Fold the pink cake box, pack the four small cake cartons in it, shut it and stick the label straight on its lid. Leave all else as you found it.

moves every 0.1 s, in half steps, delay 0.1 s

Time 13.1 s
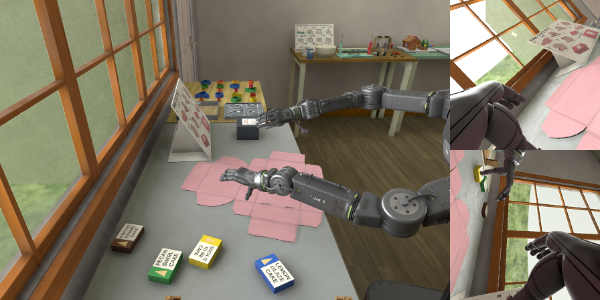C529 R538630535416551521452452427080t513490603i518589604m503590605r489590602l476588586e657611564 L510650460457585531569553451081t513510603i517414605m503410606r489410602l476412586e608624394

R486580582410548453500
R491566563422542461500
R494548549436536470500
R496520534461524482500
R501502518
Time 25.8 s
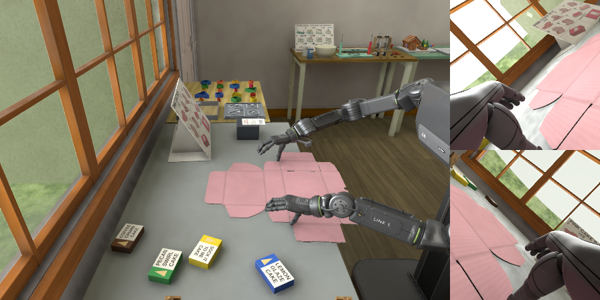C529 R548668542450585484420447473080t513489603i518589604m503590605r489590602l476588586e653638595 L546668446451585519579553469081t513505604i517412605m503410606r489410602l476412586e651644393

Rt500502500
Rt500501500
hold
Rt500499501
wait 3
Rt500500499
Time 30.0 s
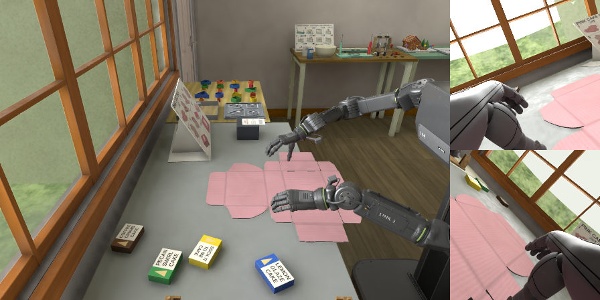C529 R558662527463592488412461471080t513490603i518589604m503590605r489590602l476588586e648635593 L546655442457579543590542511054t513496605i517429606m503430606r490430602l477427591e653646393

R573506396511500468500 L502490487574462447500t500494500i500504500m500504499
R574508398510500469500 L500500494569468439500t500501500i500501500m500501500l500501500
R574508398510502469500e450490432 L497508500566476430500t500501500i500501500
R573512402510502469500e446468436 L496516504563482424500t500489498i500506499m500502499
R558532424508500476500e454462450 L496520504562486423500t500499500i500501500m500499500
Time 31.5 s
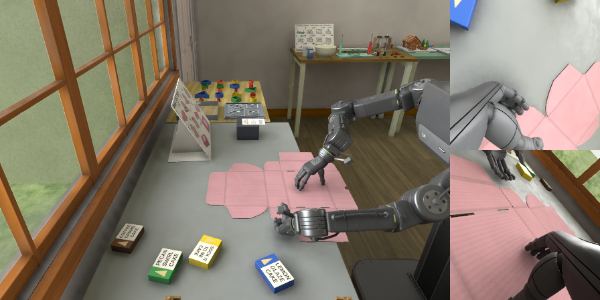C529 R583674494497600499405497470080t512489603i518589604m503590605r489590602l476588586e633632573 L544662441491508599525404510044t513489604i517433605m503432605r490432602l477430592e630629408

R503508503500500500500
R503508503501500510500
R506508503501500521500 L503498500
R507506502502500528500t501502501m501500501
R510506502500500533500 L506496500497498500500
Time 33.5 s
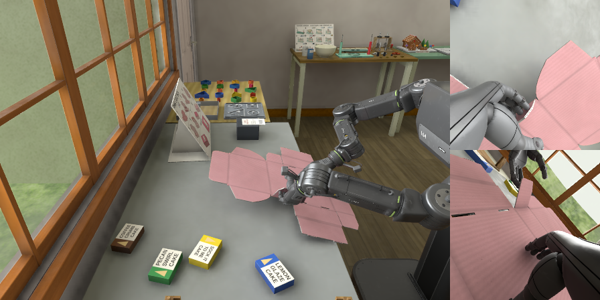C529 R584673494469595500409470470080t512489603i518589604m503591605r489590602l476588586e636636575 L549647459490522597524406524044t513489604i518432605m504432605r490432602l477430592e633625401

Rm501497501 L501500589455500496500e454430554
L497516585452500496500e454438571
Rt504505501m501496501 L493530578452500496500e456444585
Rm500496501 L489542565455500496500i499500500m500501500e463458592
Rt504506502 L488546552459500497500e469466592
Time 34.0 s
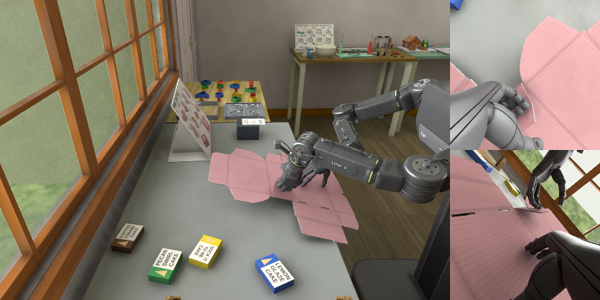C529 R584673494469595500409471470080t513489603i518589604m504591605r489590602l476588586e636636575 L549650477492553584521418554044t513489604i518432605m503433605r490432602l477430592e624612412

Rt504506501 L490534531473500498500e481480567
R497508500500500500500t503505501 L497512508489500500500e492484527
R496508501500500492500t503504501 L508472471518500502500m500499500e513494452
R492506500499502482500m499496500 L516440433548500504500e532502391
R490504501499502473500t503503500 L517436386569500507500
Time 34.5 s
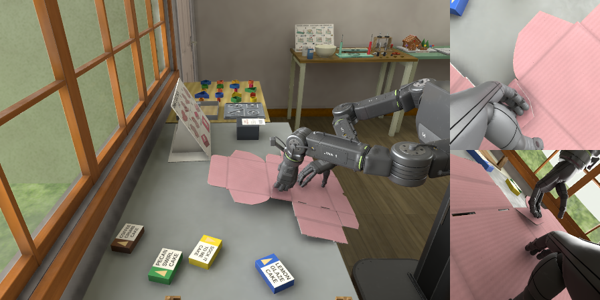C529 R584673494473596500408474469080t514490603i518589604m504590605r489590602l476588586e636636575 L548653479492561579520423561044t513489604i517433605m503433605r490432602l477430592e621606421

R492502500498502469500t502504500e485482492 L513448359575500507500
R492500500498500469500m499497501 L507442373555500506500
R493498501498500472500t504504501m500498501 L503434407531500504500
R497496503498500480500t503503501m500502500 L503444451
R500496503t501503501
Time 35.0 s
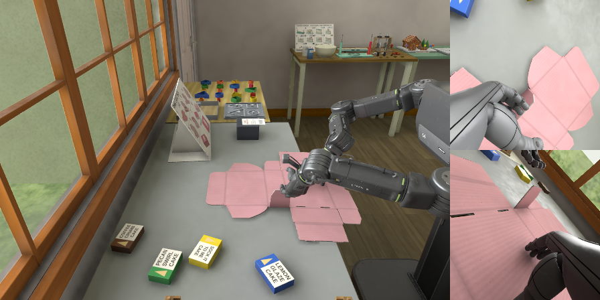C529 R583673494495600500405495470080t515492603i518589604m503586606r489590602l476588586e633632573 L550639456490525596523406527044t513489604i517432605m503432605r490432602l477430592e632610396

Rt498500501
Rt497497500m500502500 L503496500
Rt497496500
hold
hold
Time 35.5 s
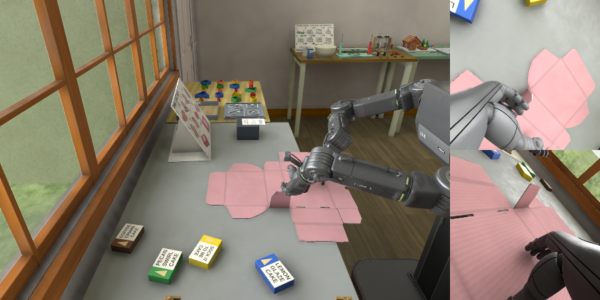C529 R583673494498600499405497470080t513490603i518589604m503590605r489590602l476588586e633631573 L550636454490524596523406526044t513489604i517432605m503432605r490432602l477430592e633609395

R503500503
R504498504 L503498503
hold
L503498503
hold
hold
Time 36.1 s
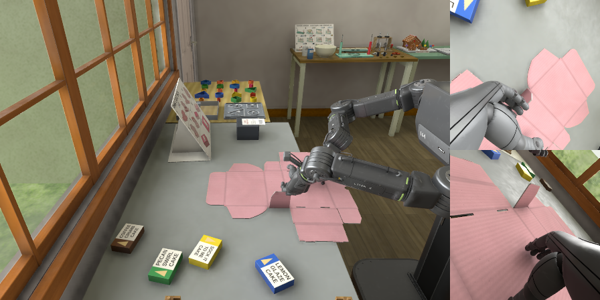C529 R583673494497600499405497470080t512490603i518589604m503590605r489590602l476588586e633631573 L550636455490524596523406526044t513489604i517432605m503432605r490432602l477430592e633609395

R495462521491508503500t500510501i500495501m500494500r500494500l500496502e498468524 L514496500479508528500t500506500i500494500m500495500r500494500l500494500
R486428546479520506500t500515501i500489501m500489500r500489500l500492504e508454553 L526494498459518552500t500511500i500489500m500489500r500489500l500492499
R473414588460536513500t500515501i500487501m500489500r500488500l500492504 L537492496444524572500t500516500i500484500m500484500r500484500l500489497
R465428621444550517500t500512500i500488500m500489500r500488500l500494503 L541492497441526577500t500517499i500484499m500483500r500486500l500488495
R457444644434560520500t500505500i500489500m500488500r500488500l501493503 L541492497439526579500
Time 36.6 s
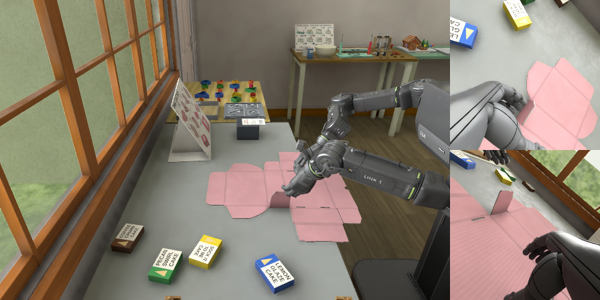C529 R579662503492599485402490484061t513504605i518577606m503579605r490578602l476580590e635626581 L554636453489543589552426543071t512502605i517418605m503419605r489419603l477421590e637607389

R452452651430564522500t500505500i500496500m500490500r500495500l501490502 L540494498439526579500r500494499l500494497
R450456651430564522500i500496500m500495500r500495500l500496501 L540494498439526576500l500496498
R451460644430564516500t500504500i500499500m500500499l500496500 L541496503439528576500
R455474616428556493500t500510499i500494499m500499499 L545502518437536564500r500499500
R458492583426546468500t500501500i500499500m500499500 L550510541432546553500
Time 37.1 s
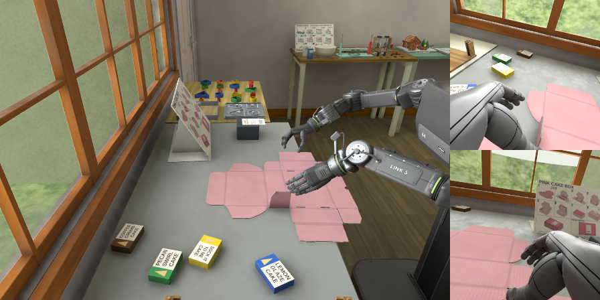C529 R568651533464578449409483538045t513511605i518569606m503569605r490569602l477571592e654629602 L561636452471569566587490548081t512511603i517411604m503411605r489410602l477412586e646606380

R459510552425534447500t500498500l500499500 L553522568428554532500e475490520
R461520534427526434500 L555528591424560516500e452480542
R461528526427520431500 L559532604422562504500e434466561
R462530524427518431500 L560538611421562500500e425466578
R464534526426518430500 L554552611432556495500e423474591
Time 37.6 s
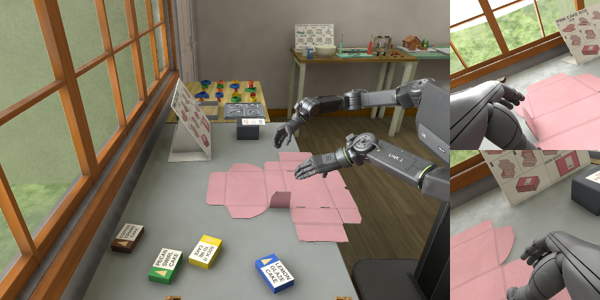C529 R559654542476554419427545551044t513511604i518568606m503568605r490568602l477570592e655629602 L573643468477592533597523502081t512510603i517411604m503411605r489410602l477412586e641604385

R464536526426518430500 L545570606444548490500e427488604
R462542527427516428500 L531588597460538480500
R465542524430516434500 L521600587471528478500
R477530516451512453500 L513604564484518480500
L511604541491510487500e478546556
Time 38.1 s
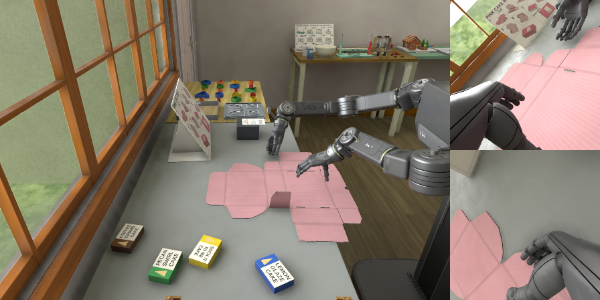C529 R551661548483514402470594518044t513511604i518568606m503568605r490568602l477570592e643631590 L581660489494600502594507466081t512510603i517411604m503411605r489410602l477412586e626602405

L506580519497506494500
L505554506
L503528500
hold
hold
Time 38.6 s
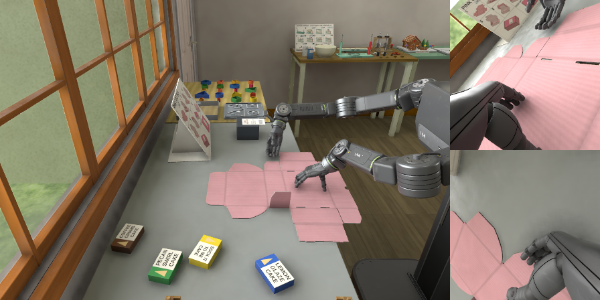C529 R550662548482509402476596513044t513511604i518568606m503568605r490568602l477570592e640632586 L582673493497600500592503462081t512511603i517411604m503410605r489410602l477412586e624610413

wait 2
Lt501499500
R500498497 Lm501500501
hold
R500500497
hold
Lt501498501
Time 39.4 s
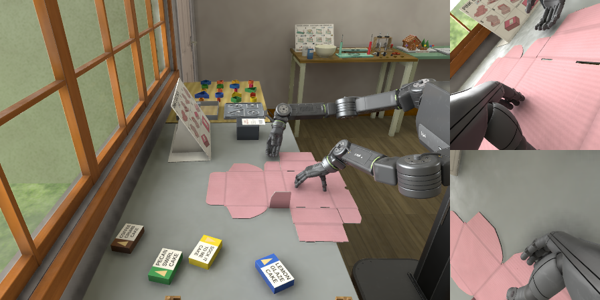C529 R550662548482509402476596513044t513511604i518568606m503568605r490568602l477570592e640632586 L582673493497600500592503462081t512511603i517411604m503410605r489410602l477412586e624610413

hold
Lm501500502
Lt501497500
hold
R499498499 L503510497500500508500m501499501
R497498500 L506508497501500518500t501499501m501500500
L507508499501500527500t500496502i500503501m500501500
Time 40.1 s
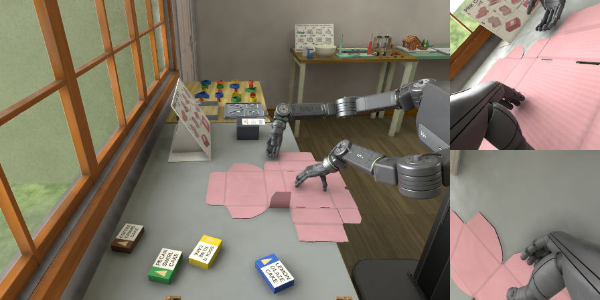C529 R550662548482509402476596513044t513511604i518568606m503568605r490568602l477570592e640632585 L582673493494600500592506462081t513511602i517411604m504411606r489410602l477412586e624610413

R499498499 L509508497502500531500t500491503i500505502m500503500
R499498499 L510508499500500533500t500488503i500506502m500503500
R499498496 L509508497500500533500t500491503i500502501m500502500e506528497
R498498483 L506510497501500524500t501494502i500499500m500502500e503518500
R498500469 Lt501495501i500498499
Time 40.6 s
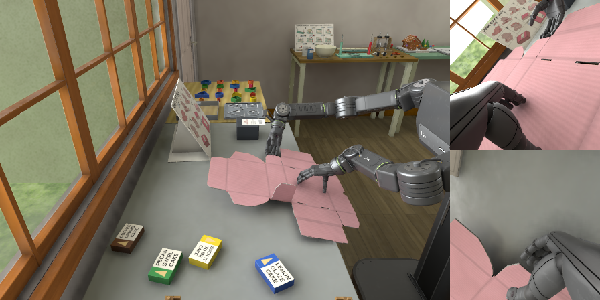C529 R549662548482509402476596513044t513511604i518568606m503568605r490568602l477570592e639631585 L583672493472596500589526462081t512510603i517416606m503410605r489410602l477412586e625614411

R499498452e493500493 Lt501497501i500497499m500501500
R500494448 L497510497
R504476461 Lt501498501
R511460479501500499500 Lt501499501i500499500
R515446486504500499500
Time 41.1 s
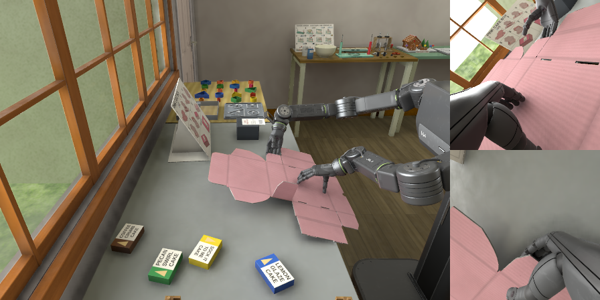C529 R549660539482509402476596513044t513511604i518568606m503568605r490568602l477570592e639631584 L583672493469595500588528462081t512510603i517413605m503411605r489410602l477412586e625615412

R516440482507498499500 Lm501500501
R515440464511498498500m500499500 Lt501499501
R513442449517500498500 Li500499500
R508454432524500497500
R504464422530500494500
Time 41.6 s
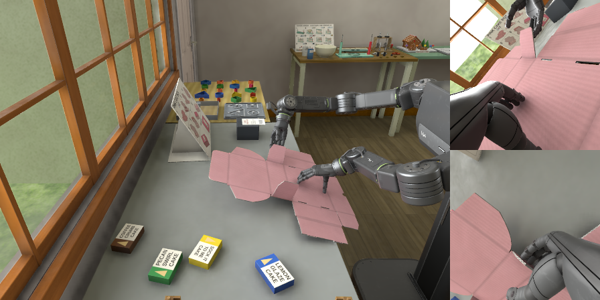C529 R552648533482517403477595521045t513511604i518568606m503570606r490568602l477570592e640627588 L583672493469595500588529462081t512511603i517412605m503411605r489410602l477412586e625615412

R500482412537500493500m500497499e453446459
R495498409544500492500e449434446
R490516413547500492500m500497500e444426432 Lt501497501i500501500
R486530423548500490500e449434416
R485544437547500492500m501500500e455442411 Lt501496501
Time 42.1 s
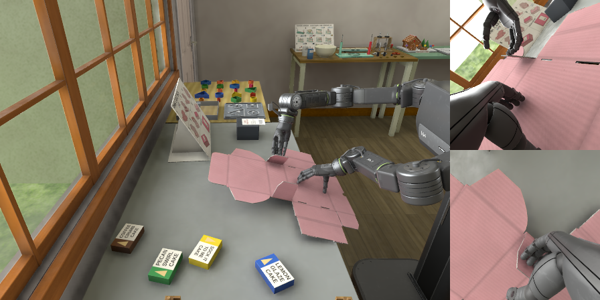C529 R552648515485546413482586548044t513511604i518568606m503567605r490568602l477570592e631616579 L583672493469595500588529462081t512511603i517412604m503411605r489410602l477412586e625615412

R483546450541500494500m500501500e463454411 Lm500501500
R488534470527500497500i500499500e477470437
R495512491510500499500e490480474 Lt501497501
R510472529481500504500e518492552 Lt501498501
R522440567454500507500e544504612 Li500499500m500500501
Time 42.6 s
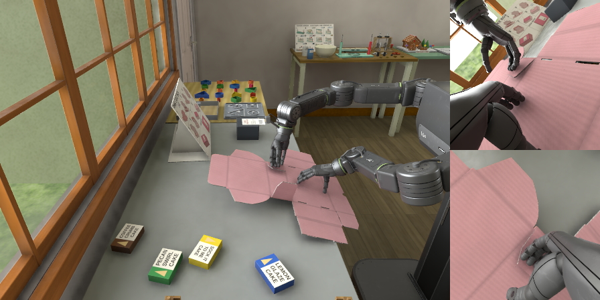C529 R549655508487564424485574565043t513511604i518567606m503567605r490568602l477570592e624606564 L583672493470595500588528462081t512511603i517412604m503410605r489410602l477412586e625615412

R526436610432500512500e569530647
R518454634422500516500e580560636
R475474608427498530500i500501500 Lt500497501i500501500
R430486563439500540500 Lm500501500
R399496509462502536500 Lt501498501
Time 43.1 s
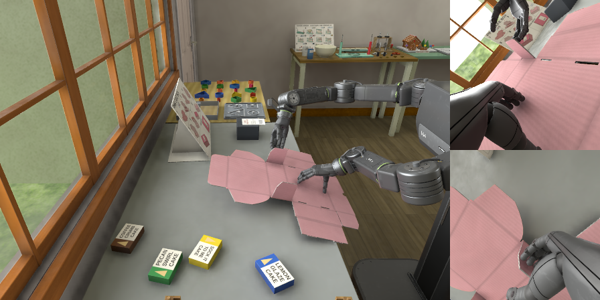C529 R550644528482520404474593524043t513511604i518567606m503567605r490568602l477570592e636613588 L583672493469595500588528462081t511511603i517412604m503410606r489410602l477412586e625615411

R398504475
R428510447 Lm501500500
R463512434497502503500 Lt501498501i500499500
R492510445
R505508465
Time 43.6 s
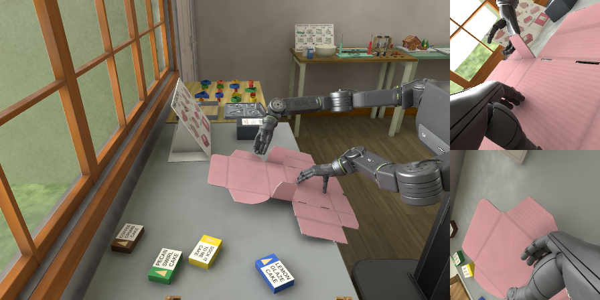C529 R534644521480506402463592513044t513511604i518568606m503567605r490568602l477570592e628618571 L583672493469595500588528462081t512511603i517411604m504410605r489410602l477412586e625615412

R509504483
Lt501499500
hold
hold
R516492499502498511500 L497518497
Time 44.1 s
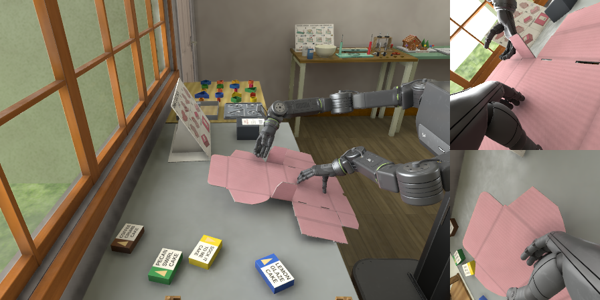C529 R535645518479505402463592513044t513511604i518568606m503567605r490568602l477570592e628619571 L583673493469595500588528462081t512511603i517411604m504411605r489410602l477412586e625615412

R534484498501498524500 L494524497
R554476496501494542500e550522585 L494526497502500496500
R564476495501492554500 L494526497500500489500
R569484495502492561500 L493528496501500480500
R569494495499494561500 L492528494501500475500
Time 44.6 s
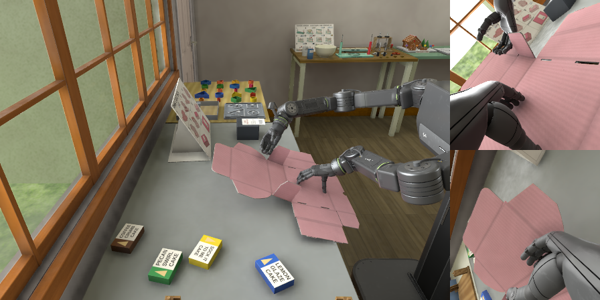C529 R544641517482502402440579513044t513511604i518568606m503567605r490568602l479570592e635622583 L583673493473596500589525462081t511512602i517411604m503411604r489410602l477412586e625614412

R572506495499494561500l496499500 L492528494501500472500
R574514497501494559500 L495528494500500470500
R575520495505494558500l496499500 L495528494499500473500
R577524494505496558500l496499500 L497526494501500477500
R580524491505496558500
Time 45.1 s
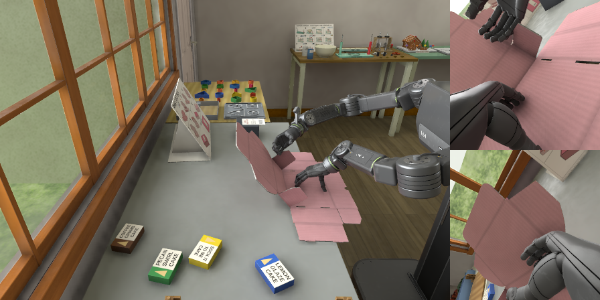C529 R559642516487497401410543510044t513511604i518568606m503567605r490568602l478570591e649633595 L582674493494600499592505462081t511512602i517411604m503411604r489410602l477412586e623611413

R578526493505496561500
R571530494505496558500
R559534499504498551500
R540532501500500535500l496499501
R521526502
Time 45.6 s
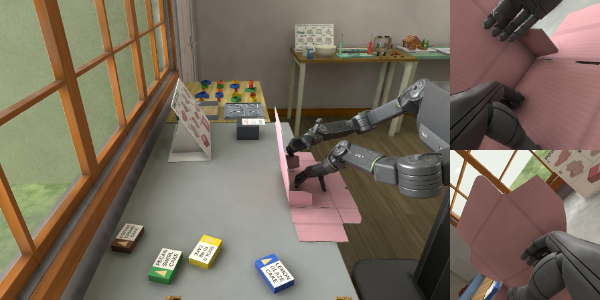C529 R575646515491498400400501509044t513511604i518568606m503567605r490568602l478569591e666653592 L582674493496600500592504462081t512512602i517411604m503411604r489410602l477412586e623610413

R507518502497500506500l496500501
Rl496501500
hold
hold
R499508499 L513482493499502496500e500476492
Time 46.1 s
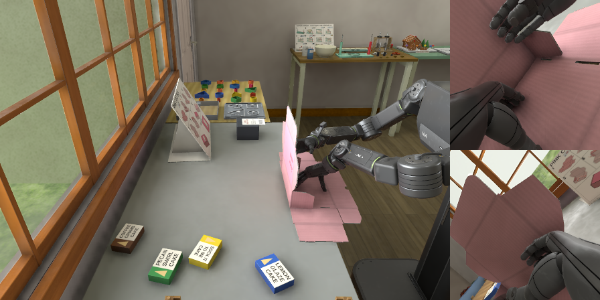C529 R577648516491497400400496509044t513511604i518568606m503567605r490568602l477569592e671660587 L582674493496600500592504462081t512512602i517411604m503410604r489410602l477412586e623610413

R503508497l495502499 L522442488499508496500t500502500i500497499m500497500r500497499l500497498
R504508499 L515424475500530497500t501509496i500491495m500493496r500491495l500493495
Rl495503499 L503430459500554497500t502513494i500488493m500489494r500488493l500490492
L490452446499572499500t501510494i500493495m500491494
L482466443499578499500t500506496i500494496
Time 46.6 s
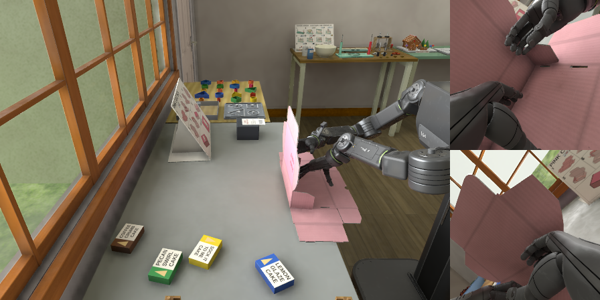C529 R578648516491497400400496509044t513511604i518568606m503567605r490568602l478570591e671659588 L584664489499600499583501444081t513519599i517404601m503401600r489401597l477404580e625603407

L476470443500578500500i501495496
L475472444501578499500i501495496
L475474444501578499500i501496496
Rl495500501 L476476443501580499500
L476482443501580499500i500498497
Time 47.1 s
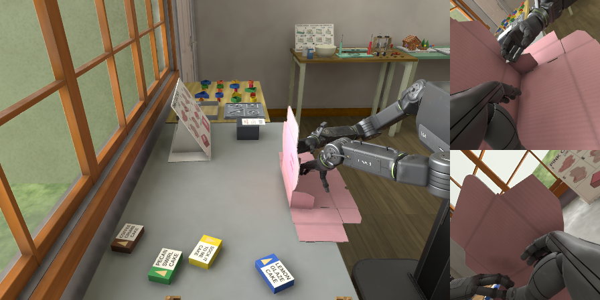C529 R578648515491497400400496509044t513511604i518568606m503567605r490568602l478570591e672659588 L579658476500600499538499408081t513523596i518400599m503398598r489398595l477402578e631599397

L474492445501576499500
L466528455500554500500e482534531
R499506499 L463566466500530500500e480540538
R492500500497500494500l495499500 L470590479499512501500e483544535
R483494499496500490500 L485592490
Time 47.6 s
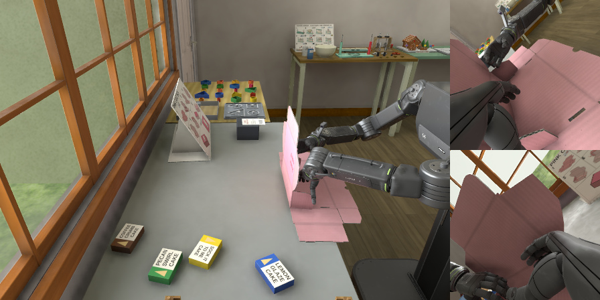C529 R577648515491497400400496509044t513511604i518568606m503567605r490568602l477570592e671660588 L572662466500600500497500400081t513523596i518398596m503398598r489398595l477402578e629607400

R482494501496500490500l494500500 L496576496
L500556500
R496502501 L500542500
Rl495501499 L500534500
Rl496500499 L503530500m499500501
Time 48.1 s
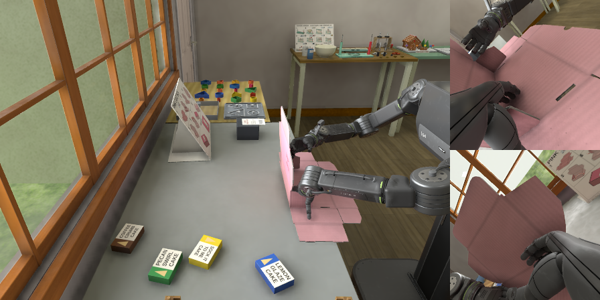C529 R575647515491497400400500509044t513511604i518568606m503567605r490568602l475569592e669657590 L571675465499600501496501400081t513523596i518398596m504398596r489398595l477402578e628615404

hold
Lt500498500m499497500r500501501
Rl498499500 Lt500495502i500502501m500498500r500504502l500502502
Lt500491504i500504502m500500501
R497502503501500499500t500497500i500503500m500503500r500503500l499502500 Li500505502
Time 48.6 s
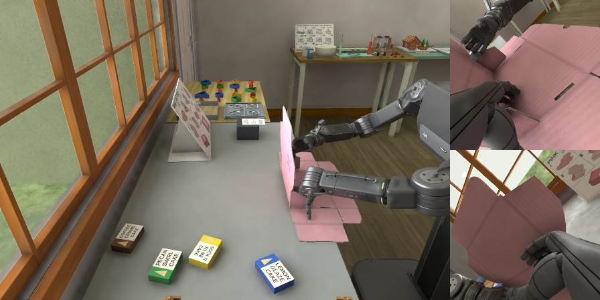C529 R576646515491497400400500509044t513511604i518568606m503567605r490568602l474568592e669657589 L571676465498600501496501400081t512523596i518398596m503396595r489399596l477403579e628616404

R507486513510500502500t500492500i500508500m500509500r500508500l503511498 Lt501490505r500502501
R518468525518500505500t500492500i500508500r500508500l502509498 Lt501489506i500505503r500497498l500497497
R525466523529500511500t500494500r500506500l503506499 Lt500488506i500506503r500501501l499500500
R527476511536500515500l501502500 Lt500487506m499503502
R528488501542500518500l500502500e485394566 Lr500499499l500497497
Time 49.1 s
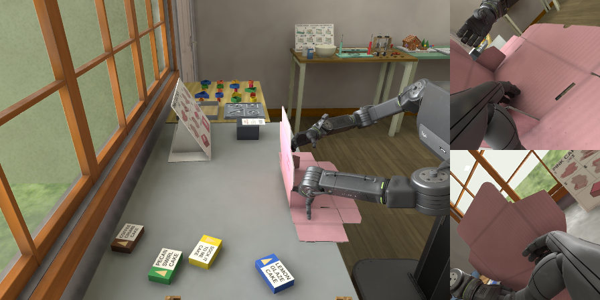C529 R579642519490509401401495509060t512503605i518576606m503576605r490576602l477578590e669649598 L571676465498600501496501400081t513523596i518399596m504396595r490399596l476405580e628616404

R533492497546500520500l500499501e497424547 Lt500488505i499505503r500498498l500496496
R543490496559500525500 Lm499502502
R550490492571502529500l500499500 Lt500489505
R554490488579504535500 Lt500490505i499505502r500504503l500501501
R559496475578502542500 Lt500491504i500504502
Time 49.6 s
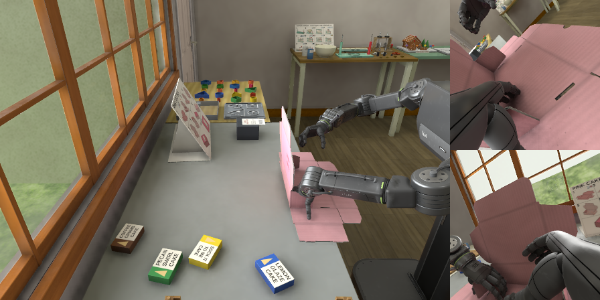C529 R588642518485547413403475503061t512502605i518576606m503576605r489577602l477577591e670637606 L571676465498600501496501400081t513523596i518398597m504395595r489398594l477403579e628616404

R566504441563498550500 Lt500492504
R572514408546492558500
R578522381528486562500
R579528371518482563500 Lr500497498l500496497
R579534368513480564500
